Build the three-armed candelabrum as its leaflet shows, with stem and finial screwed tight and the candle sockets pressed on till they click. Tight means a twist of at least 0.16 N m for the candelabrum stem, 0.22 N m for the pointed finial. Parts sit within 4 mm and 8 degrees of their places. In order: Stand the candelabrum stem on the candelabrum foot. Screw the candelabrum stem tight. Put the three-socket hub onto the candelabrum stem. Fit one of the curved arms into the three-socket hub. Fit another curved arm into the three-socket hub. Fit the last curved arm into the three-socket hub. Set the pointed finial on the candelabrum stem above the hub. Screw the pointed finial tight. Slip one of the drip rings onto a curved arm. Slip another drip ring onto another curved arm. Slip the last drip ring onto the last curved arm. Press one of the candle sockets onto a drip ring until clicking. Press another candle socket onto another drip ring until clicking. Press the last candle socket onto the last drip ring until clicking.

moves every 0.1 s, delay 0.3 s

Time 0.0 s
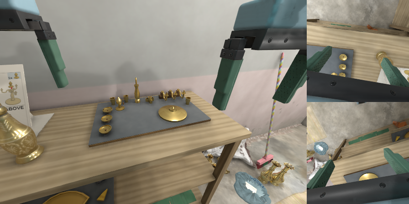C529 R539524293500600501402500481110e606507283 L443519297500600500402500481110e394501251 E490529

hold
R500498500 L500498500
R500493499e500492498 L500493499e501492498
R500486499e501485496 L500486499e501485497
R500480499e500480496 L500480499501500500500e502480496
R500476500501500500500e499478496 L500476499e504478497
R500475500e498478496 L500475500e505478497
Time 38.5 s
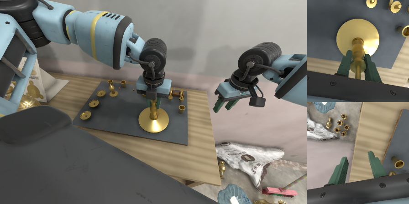C550 R567594322500600500403500477045e607536256 L499595325500600500595500468027e425519327 E526550

L500500500500554499500
L501500500500554499500e497504501
L501500500500554499500
L501500500500554499500
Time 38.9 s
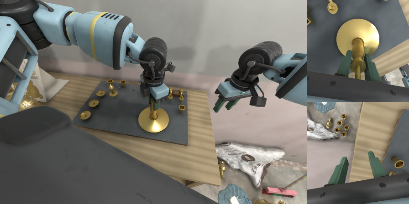C550 R567594322500600500403500477045e607536256 L498595325499600500543500409027e424521328 E526550

L500500500500554499500
L500500500500554499500e498504501
L500500499500553500500
L500500499500554500500
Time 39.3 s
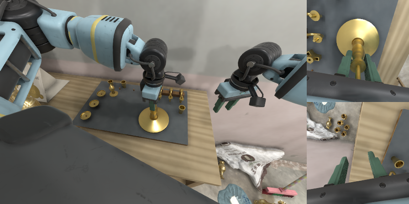C550 R567594322500600500403500477045e607536256 L498595326500600500454500411027e423525329 E526550

L500500499500554499500e499503500
L500500499500554499500
L500500499500554500500
L500500499500554500500
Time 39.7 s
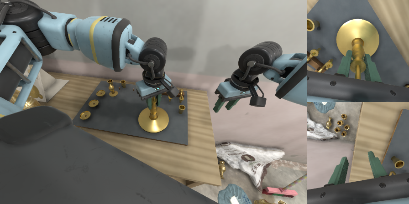C550 R567594322500600500403500477045e607536256 L498595325500600500408500462027e423526329 E526550

L500500499500554500500e498504501
L500500499500552500500
L500500499500546500500e500501500
L500500499499538500500
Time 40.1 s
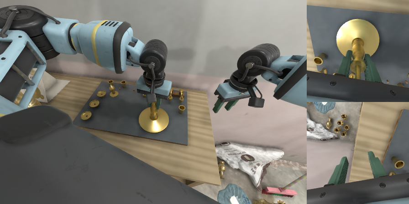C550 R567595322500600500403500477045e607537256 L499596326500600500408500540027e423529330 E526550

L500500499499528500500
L500500499500519500500
L500500500500510500500
hold
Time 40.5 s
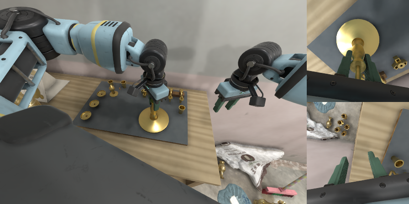C550 R567595322500600500403500477045e607536256 L499596326500600500455500589027e423530330 E526550

hold
hold
L500500499500506500500
L500500499500510500500
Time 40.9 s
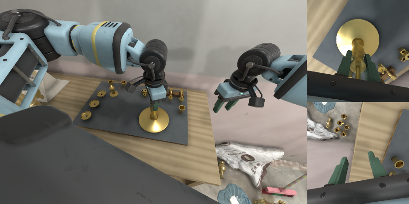C550 R567595322500600500403500477045e607536256 L499596326500600500470500595027e423531330 E526550

L500500500499508500500
hold
hold
hold
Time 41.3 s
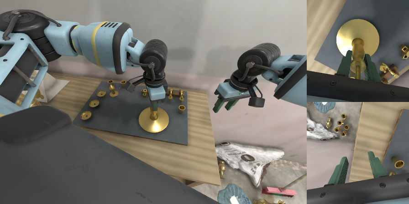C550 R567595322500600500403500477045e607536256 L499596326500600500478500598027e423531330 E526550

L500500500500501499513
hold
hold
hold
L500497500
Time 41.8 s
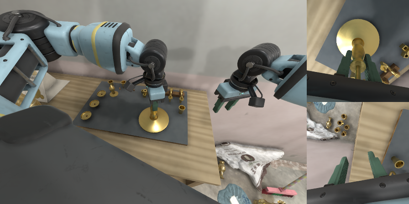C550 R567595322500600500403500477045e607536256 L499596326500600500479500598040e422531330 E526550

L500491500
L500479500
L500467500e498482497
L499458502500497501500e500478495
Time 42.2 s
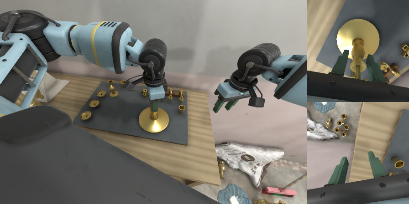C550 R567595322500600500403500477045e607536256 L499595326500600500479500598040e422531330 E526550

L498455505500493501500e498478494
L497461515500489500500
L493476528500485500500
L490494538500484500503
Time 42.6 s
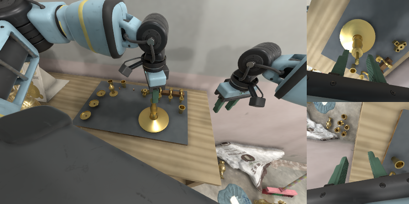C550 R567594322500600500403500477045e607536256 L498579326500600500476500597040e422524328 E526550

L488513543500485500500
L488527544500486500500
L489534543500486500500
L489538540500487500500e501516504
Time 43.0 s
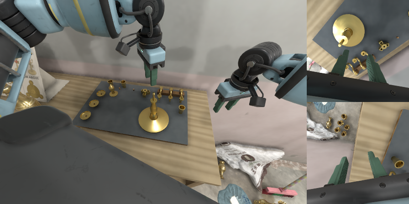C550 R567594322500600500403500477045e607536256 L495572339500600500456500590043e419520327 E526550

L490540537501487500500
L491541532501488500500
L492542526501489500500
L495536518501492500500
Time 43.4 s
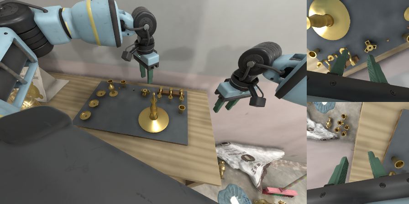C550 R567594322500600500403500477045e607536256 L490586357500600499439501579043e418527328 E526550

L498524509501495500500
L499512503
L500505500500499500500
hold
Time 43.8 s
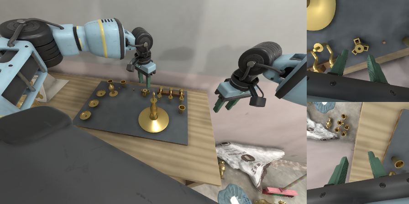C550 R567594322500600500403500477045e607536256 L486603367500600500428500569043e420536330 E526550

hold
hold
L500505500
L499512500
L499519500
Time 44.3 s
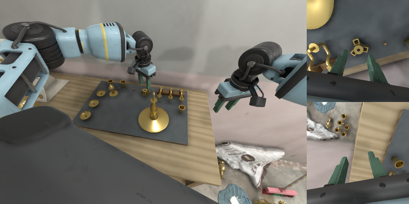C550 R567594322500600500403500477045e607536256 L486605367500600500427500568043e420537330 E526550

L499521500
L499517500e501504500
L500510500
hold
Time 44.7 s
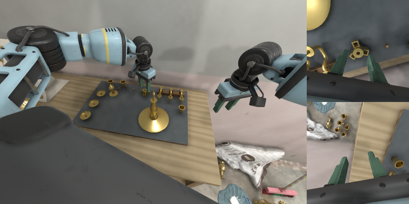C550 R567594322500600500403500477045e607536256 L486612367500600500427500568043e421540330 E526550

hold
hold
L499500500500500500469
hold
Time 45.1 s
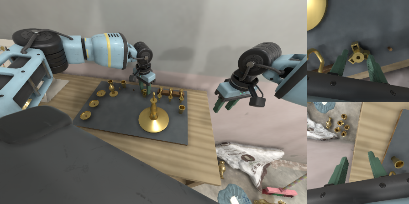C550 R567594322500600500403500477045e607536256 L486615367500600500427500568043e421541330 E526550

L500500500
hold
hold
hold
hold
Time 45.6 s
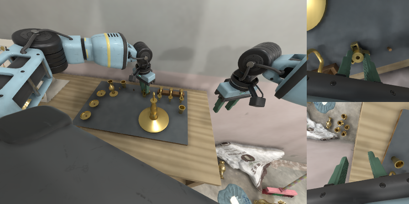C550 R567594322500600500403500477045e607536256 L486615367500600500427500568024e421541330 E526550

hold
L500497500
L500493500
L500485499
L501477498
L503467493
L504458487
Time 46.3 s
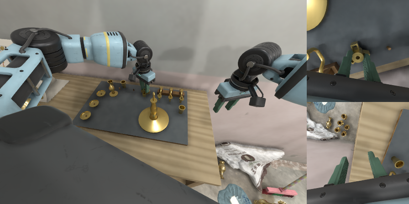C550 R567594322500600500403500477045e607536256 L486613367500600500427500568024e421540330 E526550

L505454481500498500500
L507452476500494500500e495475495
L508454472500484500500e497474495
L509455469499474500500e499475494
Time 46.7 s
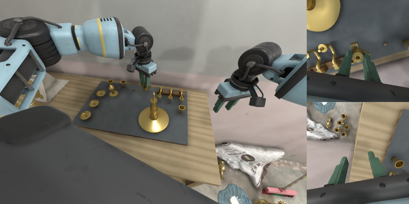C550 R567594322500600500403500477045e607536256 L487597363500600500427500568024e419535329 E526550

L510457466499465500500e501476494
L511458464500460500500e504473493
L511464461499458500500
L512469459499459500500
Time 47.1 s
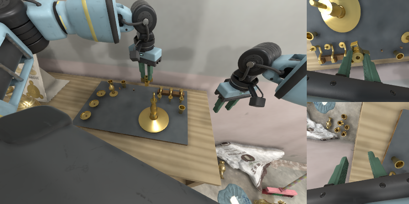C550 R567594322500600500403500477045e607536256 L492575349500600500407500537024e418521327 E526550

L511485461499466500500
L510498466500475500500
L507506478500486500500e505493498
L503508490499495500500
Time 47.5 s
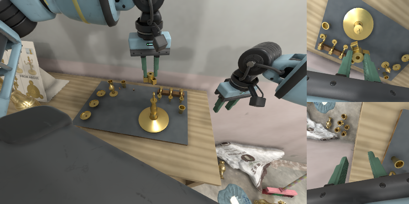C550 R567594322500600500403500477045e607536256 L496563334500600500401500485024e419513324 E526550

L501506497499498500500
hold
hold
hold
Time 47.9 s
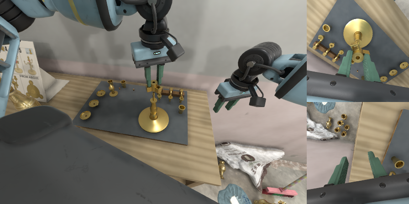C550 R567594322500600500403500477045e607536256 L499565326500600500405500467024e422510323 E526550

L500500500
L500503500
L500505500
L500505500
L500504500
L499505500
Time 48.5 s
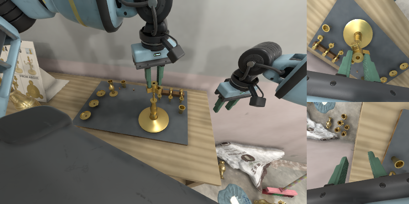C550 R567594322500600500403500477045e607536256 L499566326500600500406500467024e422511324 E526550

L499505500
L500505500
L500505500
L500505500500501500500
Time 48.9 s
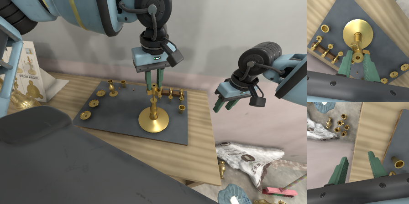C550 R567594322500600500403500477045e607536256 L499569325500600500406500467024e422512324 E526550

L500505500
L500505500
L500505500
L500505500
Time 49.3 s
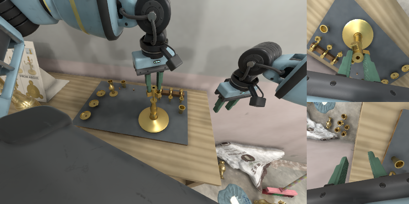C550 R567594322500600500403500477045e607536256 L499571325500600500405500467024e422513325 E526550

L500505500
L500505500
L500505500
L500505500
